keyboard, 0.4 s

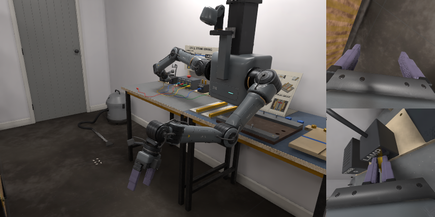R 67 472 2241, 40 49 78, 47 61 -63, 12. L -85 545 732, -32 91 -27, 45 40 80, 94. Base. Camera 527, 0 32 95, 100 0 0

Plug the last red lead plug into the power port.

R> r1 s1 z16
